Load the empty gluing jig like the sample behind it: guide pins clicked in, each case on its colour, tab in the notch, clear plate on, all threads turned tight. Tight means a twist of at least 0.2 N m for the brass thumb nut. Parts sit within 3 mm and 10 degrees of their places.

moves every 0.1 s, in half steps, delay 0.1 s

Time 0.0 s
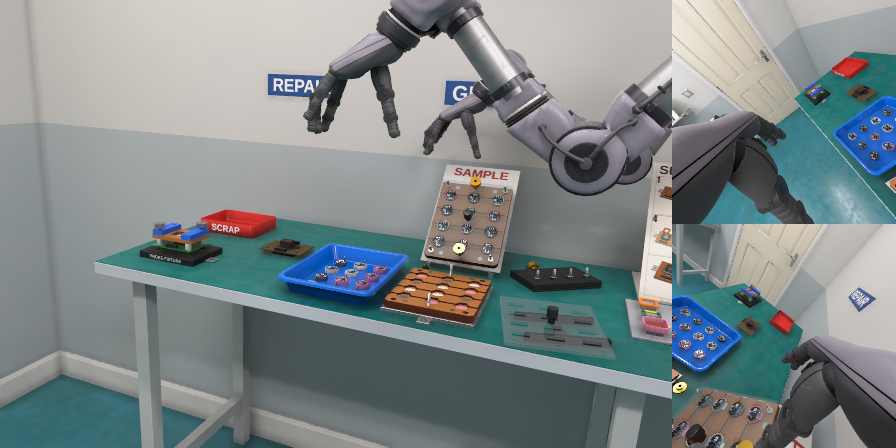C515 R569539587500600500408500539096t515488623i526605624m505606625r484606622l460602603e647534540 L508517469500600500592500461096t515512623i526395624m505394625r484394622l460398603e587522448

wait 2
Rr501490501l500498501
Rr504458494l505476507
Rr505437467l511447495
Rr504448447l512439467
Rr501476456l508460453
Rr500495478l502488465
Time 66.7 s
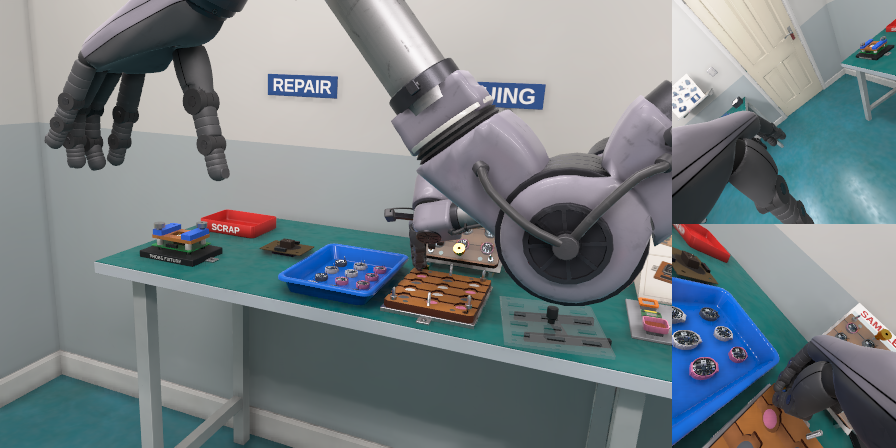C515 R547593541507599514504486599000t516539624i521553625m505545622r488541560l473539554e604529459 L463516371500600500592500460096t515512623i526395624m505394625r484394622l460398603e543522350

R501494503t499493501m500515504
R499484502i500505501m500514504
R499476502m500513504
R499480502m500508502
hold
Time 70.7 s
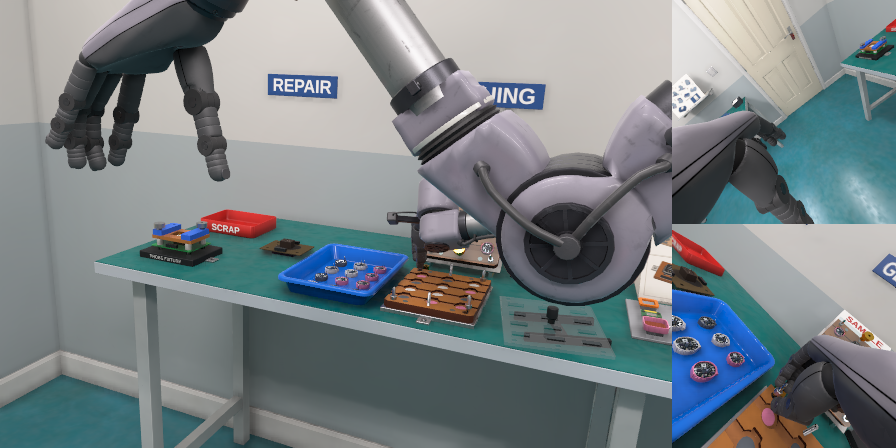C515 R547591539505597525505475597014t515532625i522561626m505561625r489540566l473538559e607532455 L463517371500600500592500460096t515512623i526395624m505394625r484394622l460398603e543522350

hold
hold
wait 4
Ri500500499
hold
Rm500501500
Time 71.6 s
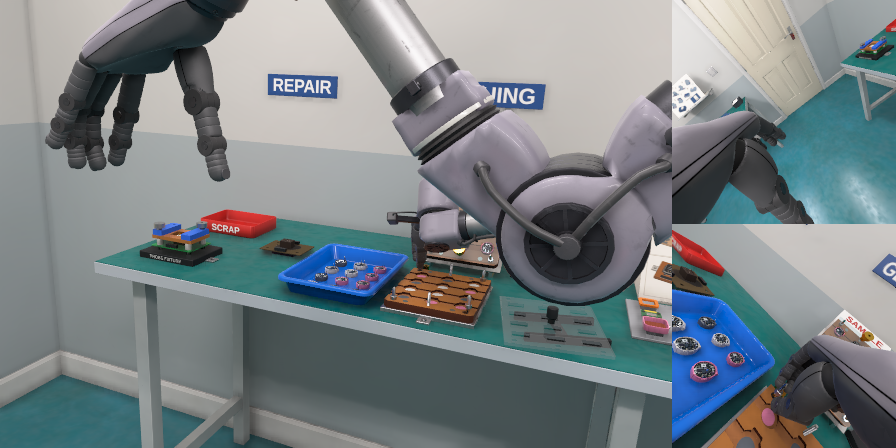C515 R547591539505597525505475597013t515532625i522561625m505561625r489540566l473538559e607532455 L463517371500600500592500460096t515512623i526395624m505394625r484394622l460398603e543522350

Ri500501500
hold
hold
R500502500
R501504503
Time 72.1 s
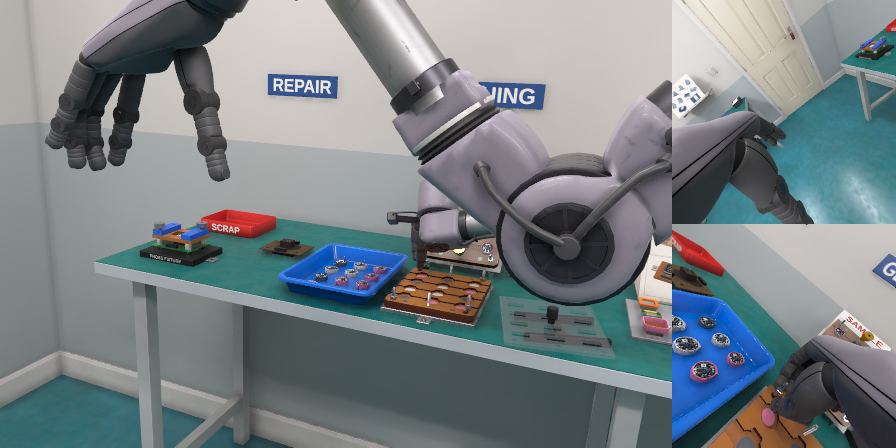C515 R547591539505597525505475597014t515532625i522562625m505562625r489540566l473538559e607532455 L463517371500600500592500460096t515512623i526395624m505394625r484394622l460398603e543522350

R502504504i500500501
R502504504m500499501
hold
R501502503m500499500
R501504503
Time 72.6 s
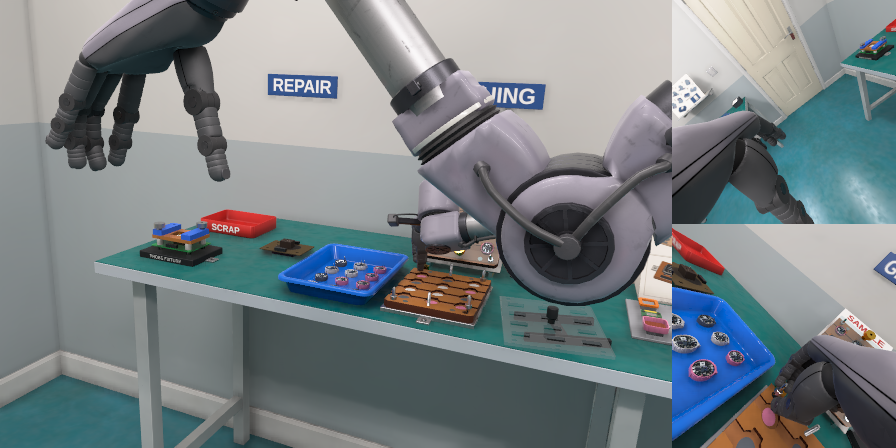C515 R547592540505597525505475597014t515532625i522562626m505561626r489540566l473538559e607531456 L464517371500600500592500460096t515512623i526395624m505394625r484394622l460398603e543522350

hold
R501504498i500499500
R499506497
hold
hold
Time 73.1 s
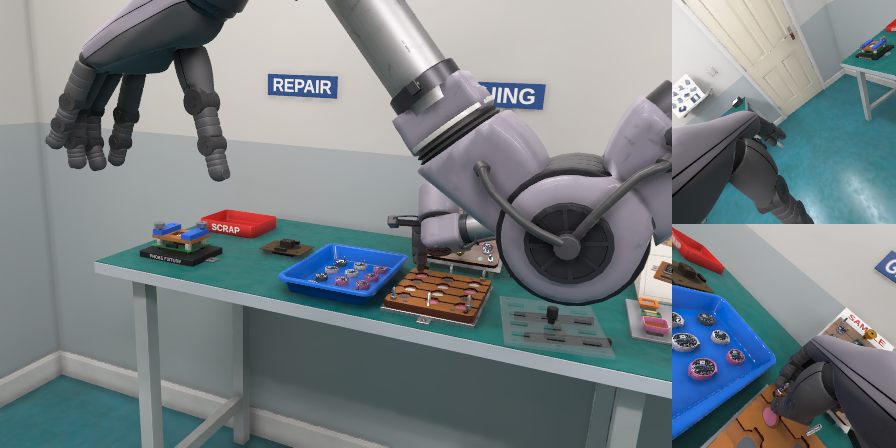C515 R547593540505597525505475597014t515532625i522561626m505561625r489540566l473538559e606531456 L463517371500600500592500460096t515512623i526395624m505394625r484394622l460398603e543522350

Ri500500499
hold
hold
hold
hold
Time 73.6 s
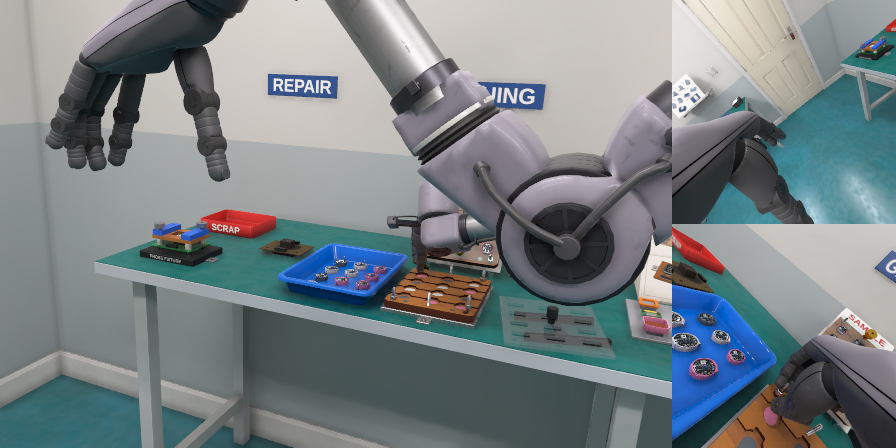C515 R547593540505597525505475597014t515532625i522561625m505561625r489540566l473538559e606531456 L463517371500600500592500460096t515512623i526395624m505394625r484394622l460398603e543522350

hold
Ri500499500
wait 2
R500500504492500502500
R501498510483498504500t500503500i500501501
R502496515480498506500t500506500i500501500
R503496514481500504500t500506500
R500498507488500504500t500506500
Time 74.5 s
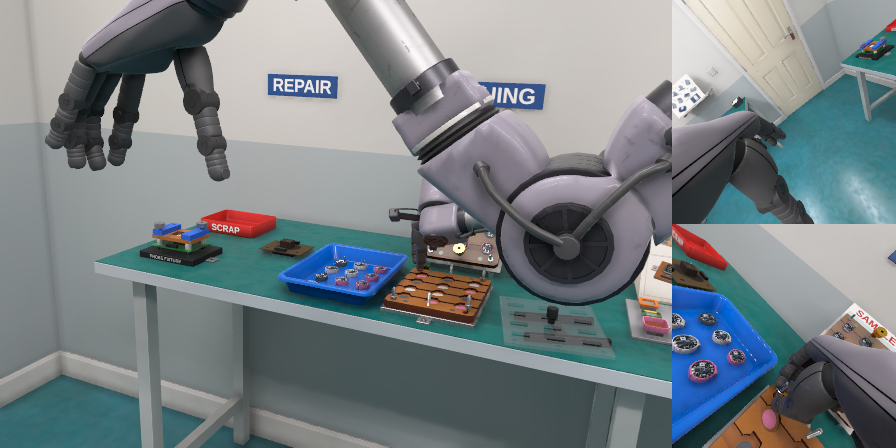C515 R547592541502599516504484599012t515535625i522562626m505561625r489540566l473538559e607530458 L463517371500600500592500460096t515512623i526395624m505394625r484394622l460398603e543522350

R499498502t500506500
Rt501503499i500499500m500498500
Ri500498500r500500499l500500499
Rt500501499m500497499r500500498
Ri500498500l500500498
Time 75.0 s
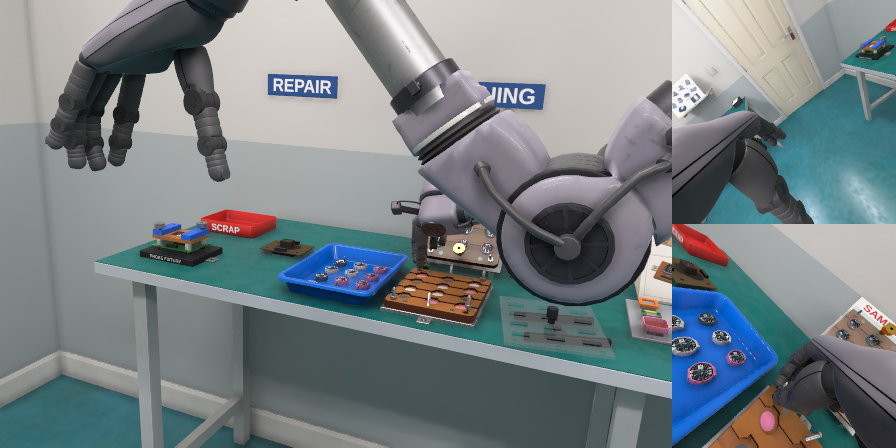C515 R547592542500599511505489599005t515541624i522562625m505560626r489540566l473538559e607530460 L464517371500600500592500460096t515512623i526395624m505394625r484394622l460398603e543522350

R501506498
R501510498r500500499
R501510498
R501506498
hold
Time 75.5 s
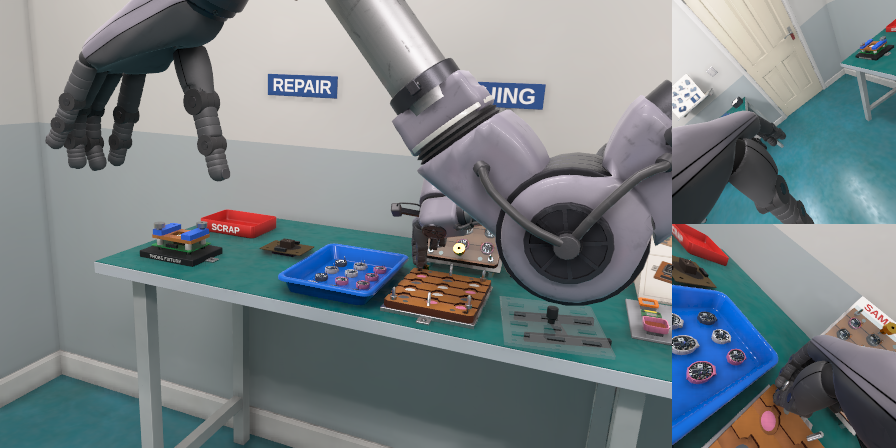C515 R547593542500599511505489599004t515541624i522561625m505559625r489540564l473538557e607530460 L463517371500600500592500460096t515512623i526395624m505394625r484394622l460398603e543522350

hold
hold
R500504496
R501502494
R501502491
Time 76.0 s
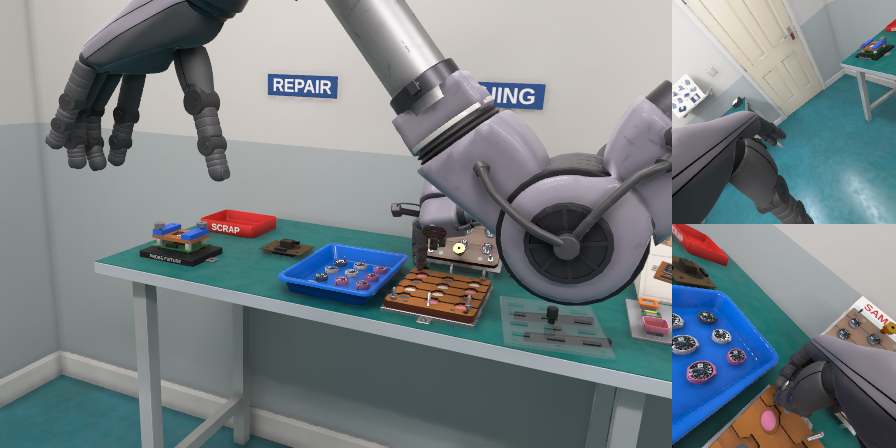C515 R547593542500599511505489599004t515541624i522561625m505559625r489540564l473538557e607530460 L463517371500600500592500460096t515512623i526395624m505394625r484394622l460398603e543522350

Rt500499500i500501500m500501500
R500504493
Rt500498500i500501500m500501500
Rt500498500i500501500m500501500
R501504498t500497500i500503500m500503500
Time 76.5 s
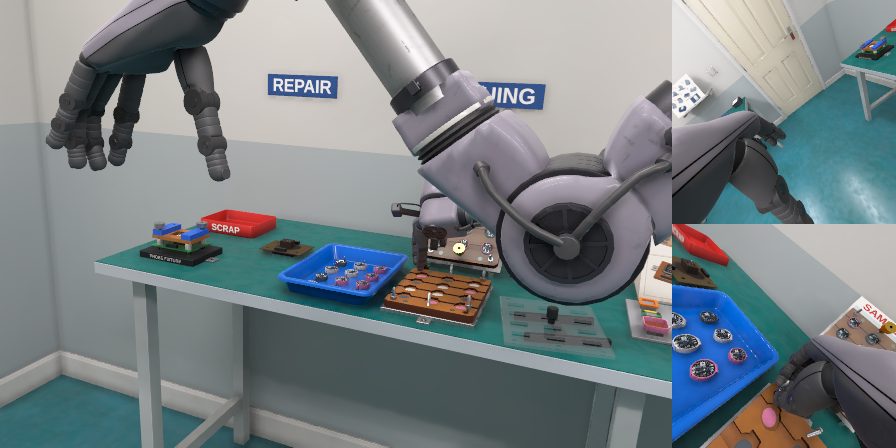C515 R547593541500599511505489599007t515540624i522563626m505561625r489540564l473538557e607530459 L463517371500600500592500460096t515512623i526395624m505394625r484394622l460398603e543522350

R500500500498500499500t500497500m500503500
R501496503i500502500
R500490504i500501500m500501500
R500490507
Rt500498500i500499500m500499500r500500501l500500501
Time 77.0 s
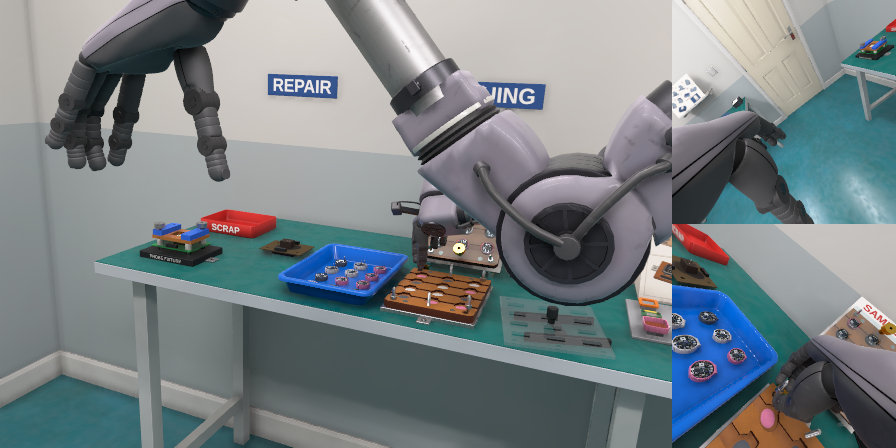C515 R548592541501599510505490599013t515537624i522566626m505564625r489540564l473538557e607530459 L464517371500600500592500460096t515512623i526395624m505394625r484394622l460398603e543522350

Rt500496500i500498500
R500498500i500497499m500498500r500500502l500500502
Ri500497499m500498500
Ri500497500
Rr500500501
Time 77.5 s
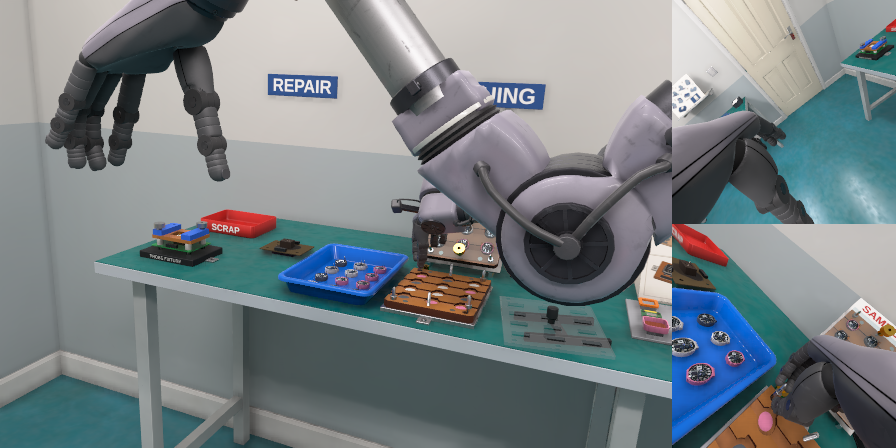C515 R548591542501599510505490599014t515533624i522563625m505562625r489540565l473538559e607530460 L463517371500600500592500460096t515512623i526395624m505394625r484394622l460398603e543522350

hold
hold
hold
R499498502t500501501i500497500m500499501
Rt500504501i499494500m500496501
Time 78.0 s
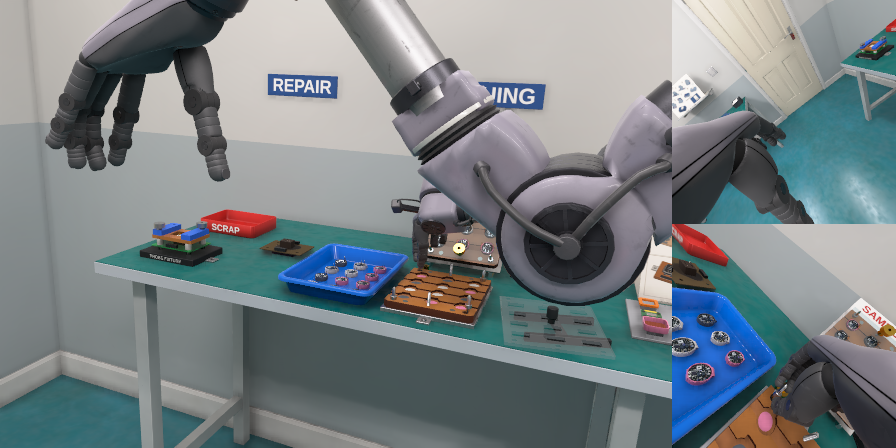C515 R548591542501599510505490599013t515533624i522561626m505561625r489540566l473538559e607530460 L463517371500600500592500460096t515512623i526395624m505394625r484394622l460398603e543522350

R499498502t500504500m500495500
Rt500506500i499494500m500494500
Rt500506500i499494500m500494500
Rt500505500m500494500
Rt501503499i500497499m500498499
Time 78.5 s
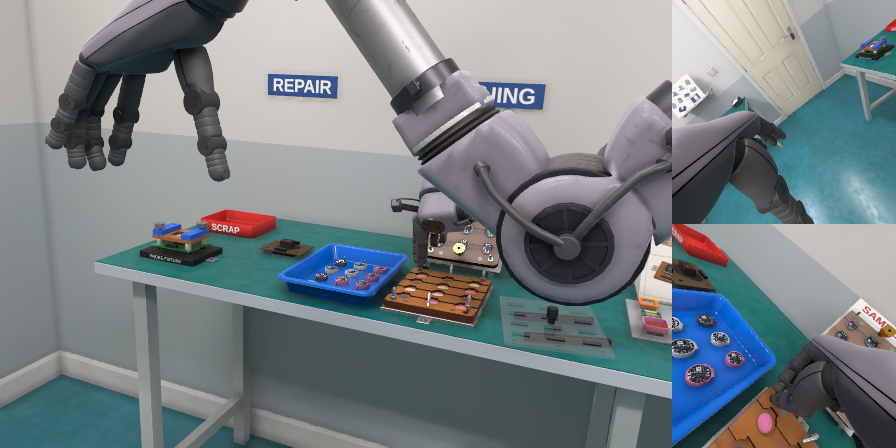C515 R547591542501599510505490599000t514539625i521553626m505554626r489540566l473538559e607530460 L463517371500600500592500460096t515512623i526395624m505394625r484394622l460398603e543522350

Rr500500499l500500499
Rr500500498
Rt500503499l500500498
hold
hold
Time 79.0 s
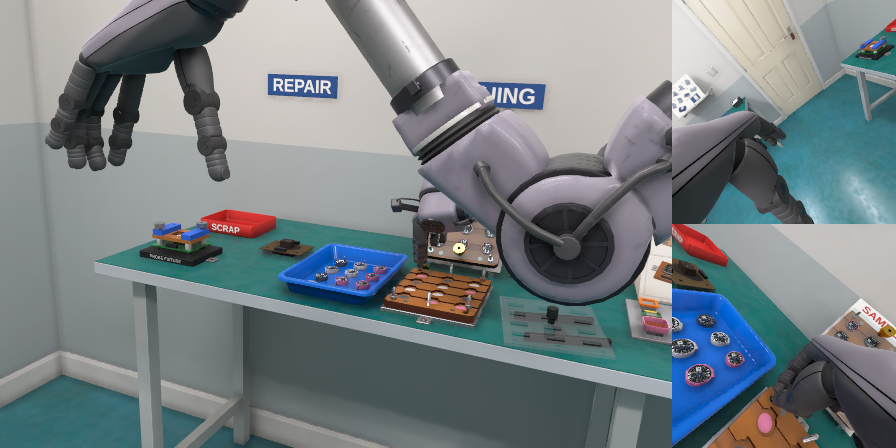C515 R547591542501599510505490599000t515539625i521552626m505554625r489540564l473538558e607530460 L463517371500600500592500460096t515512623i526395624m505394625r484394622l460398603e543522350

hold
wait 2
R500502500
R501506498
R499510497
R500512496
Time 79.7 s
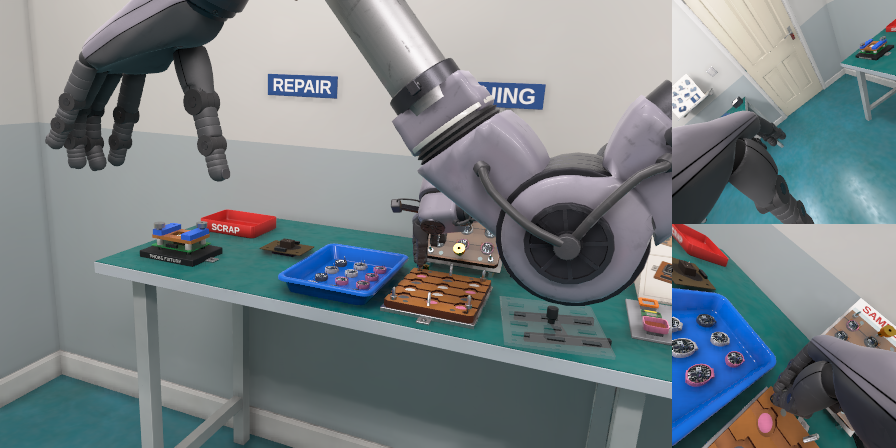C515 R547591542501599510505490599000t515539625i521552626m505554625r489540564l473538557e607530460 L463517371500600500592500460096t515512623i526395624m505394625r484394622l460398603e543522350

R501514494
R503516495
R503516495498502499500
hold
hold
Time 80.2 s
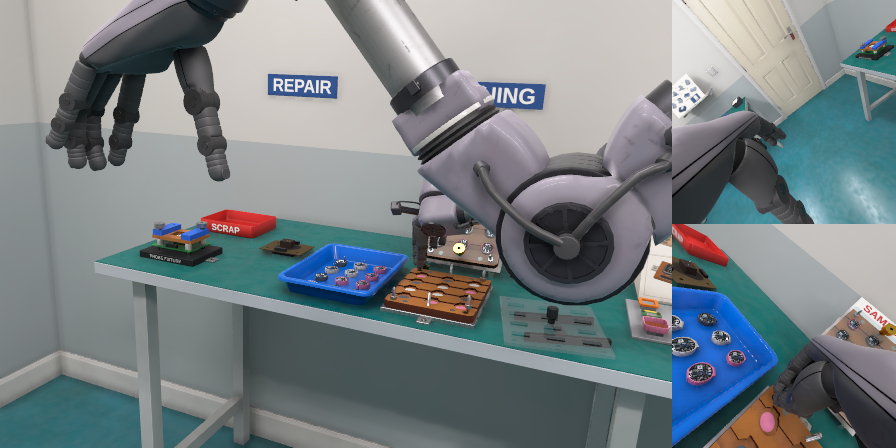C515 R547592542500599511505489599000t514540624i521552625m505555626r489540564l473538557e607529460 L463517371500600500592500460096t515512623i526395624m505394625r484394622l460398603e543522350

hold
hold
R505520492t501504499i500498499m500496498r500501498l500500499
R506526490
R507530488r500500497l500501498
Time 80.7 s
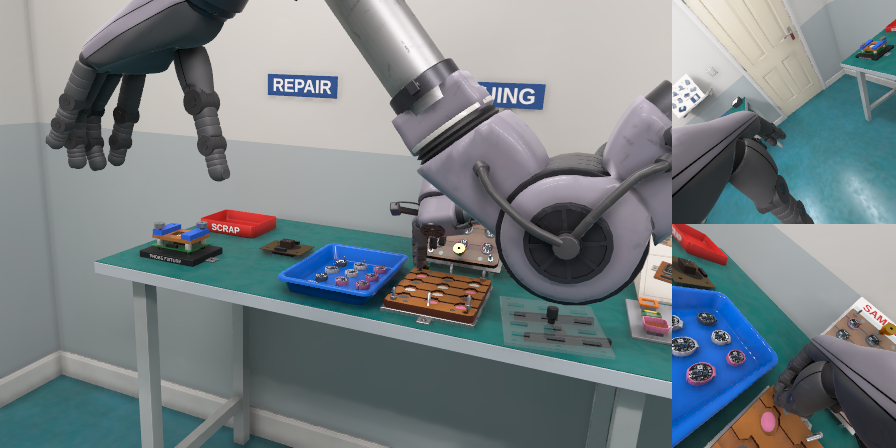C515 R547593542501599511505489599000t514540624i521552625m505556626r489540563l473538557e607529460 L463517371500600500592500460096t515512623i526395624m505394625r484394622l460398603e543522350

R510534487r500500498
Ri500497499r500501498l500501498
hold
hold
R508518491
R506510494
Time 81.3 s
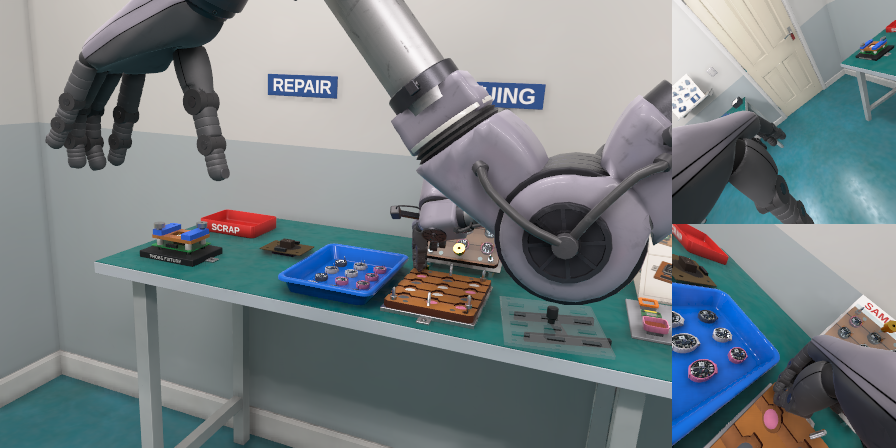C515 R547594542500599511505489599000t515541624i521552625m505556626r488542560l473539554e607530459 L463517371500600500592500460096t515512623i526395624m505394625r484394622l460398603e543522350

R504504498
R503498499i500498499m500496499
R502496501t500501500i500499500m500499500
R502494501t500499500i500501500m500501500
R501494503
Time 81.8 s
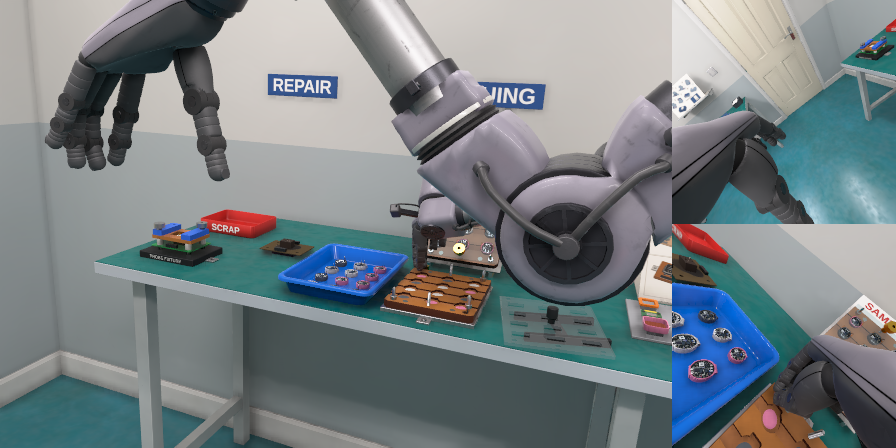C515 R547593541501600510505490599000t515540624i521553626m505556627r488542560l473539554e606529460 L463517371500600500592500460096t515512623i526395624m505394625r484394622l460398603e543522350

R501492503t500499500i500501500m500502500
R500482500t500499500i500501500m500502500
R500470500500498500500t500497500i500503500m500504500
R501462498500492500500t500494499i501508499m500505499r500499502l500499502
R503458492500484500500t500494500i501507500m500503499r500499504l500499503
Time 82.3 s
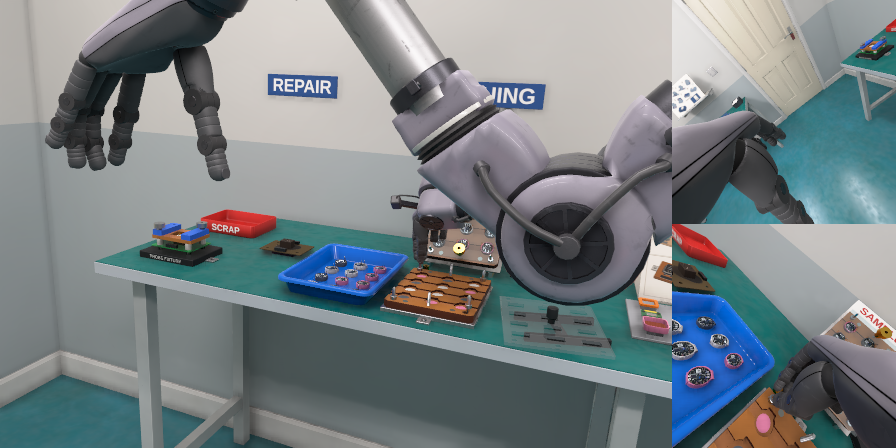C515 R547588542501599510504490599005t515538624i521555626m505560626r488542560l473539554e608530460 L463516371500600500592500460096t515512623i526395624m505394625r484394622l460398603e543522350

R509464470500474500500r500499504l500499504
R514474447500468500500m500499500r500499503
R521486426500464500500r500500502l500500502
R523496418500464500500
R525500412500464500500r500500501l500500501
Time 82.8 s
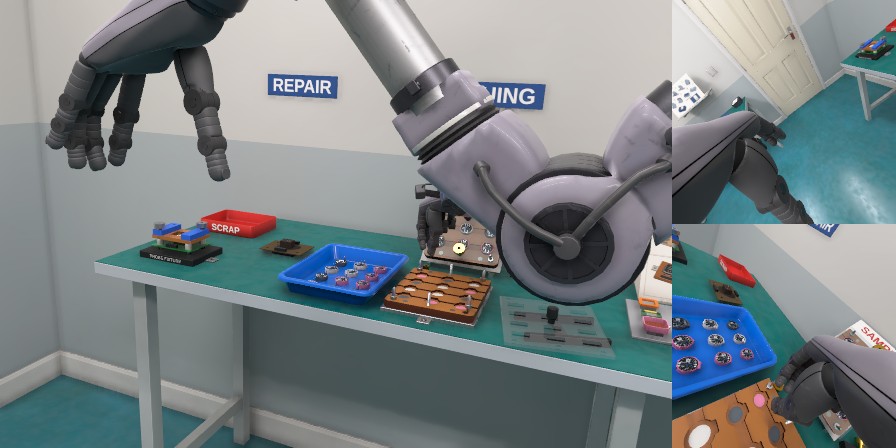C515 R550581530498599510478489597014t514532624i522562626m505561625r489540565l473538559e622536455 L463517371500600500592500460096t515512623i526395624m505394625r484394622l460398603e543522350

R525502412498464499500
R522502412497464501500
R524502413499464502500
R525502412500464500500
R525502412498464499500
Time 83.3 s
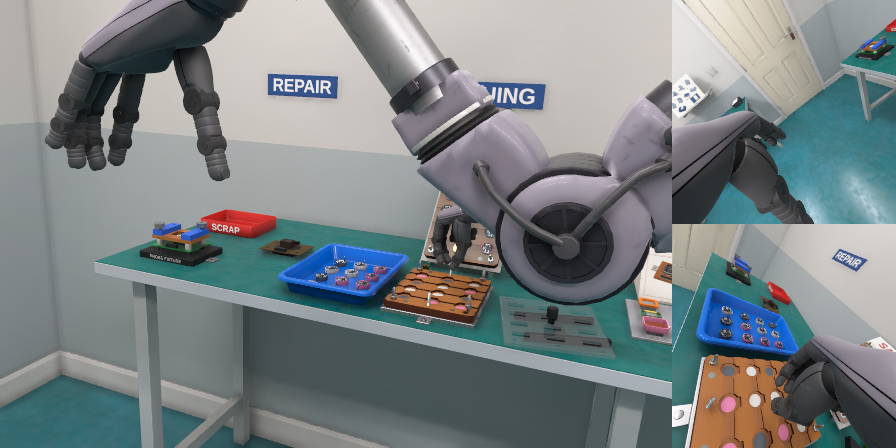C515 R557581506495599509448489585014t514532624i522562626m505561625r489540566l473538559e640540440 L463517371500600500592500460096t515512623i526395624m505394625r484394622l460398603e543522350

R520502418497464501500
R521504426499466502500
R516512448500478500500
R508518468500490500500
R501514487
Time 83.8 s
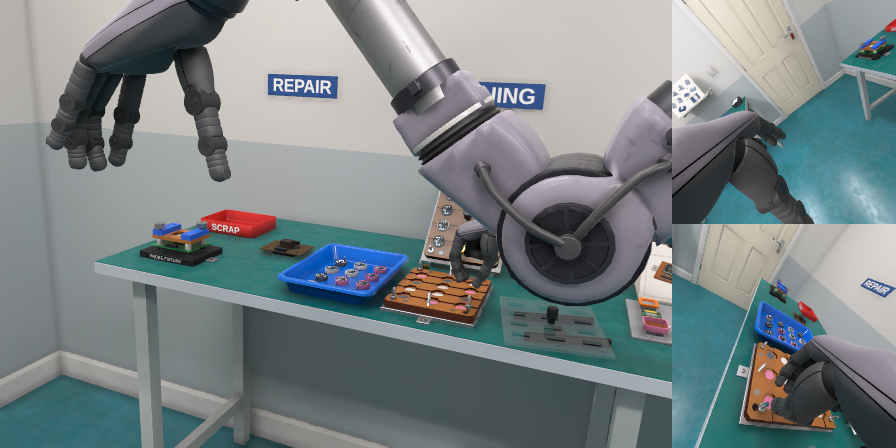C515 R562583488493599508428490569014t514532624i522562626m505561625r489540566l473538559e652540426 L464517370500600500592500460096t515512623i526395624m505394625r484394622l460398603e543522350

hold
hold
hold
hold
R500510500
R503522499
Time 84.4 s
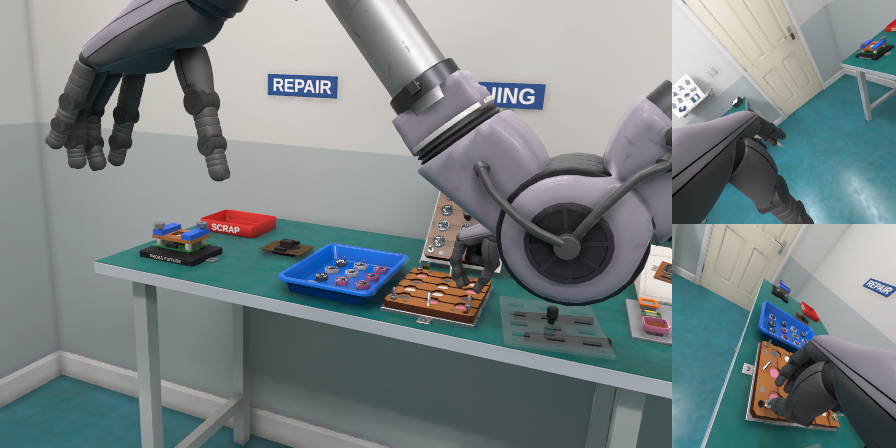C515 R562584487493599508428490569014t514532624i522562626m505561625r489540566l473538559e652540425 L463517371500600500592500460096t515512623i526395624m505394625r484394622l460398603e543522350

R503524499
R501522498500498500500t501502500i500498500m500498500
R500520500t501505500i499494500m500495500
R500518500m500495500
Rt500505500i499494500m500495500
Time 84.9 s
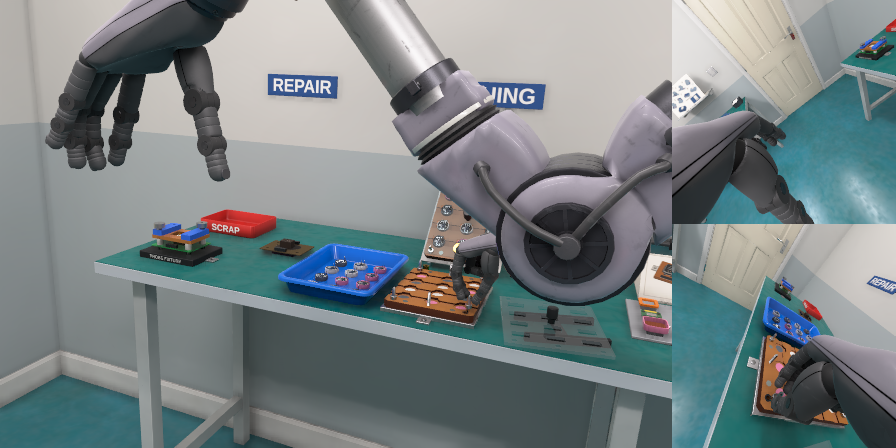C515 R562590487493599507427490568008t515535624i521558626m505558626r489540566l473538559e652540425 L463517371500600500592500460096t515512623i526395624m505394625r484394622l460398603e543522350

Rt500505500i499494500m500494500
Ri500495500m500494500
Rt500505500
Rt500502499i500498499m500499499
Rr500500499l500500499
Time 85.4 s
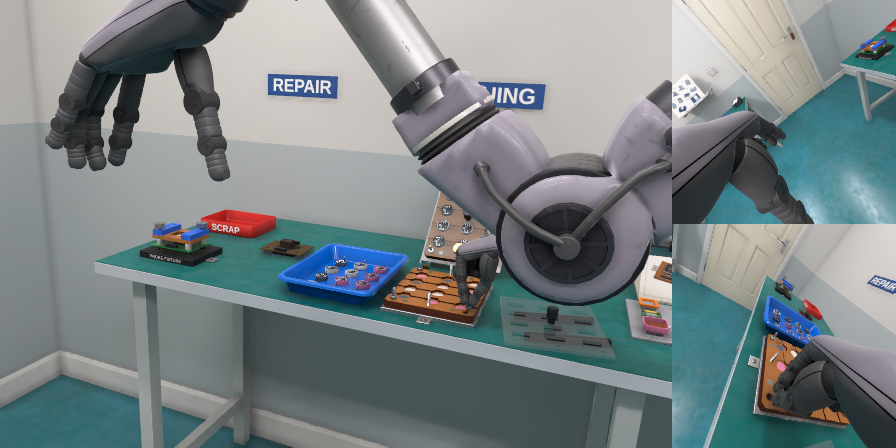C515 R562591487493599507427490568000t515539625i521552626m505552626r489540566l473538559e652540425 L463517371500600500592500460096t515512623i526395624m505394625r484394622l460398603e543522350

Rr500500498l500500498
hold
R498498499
R498494496
R494494494
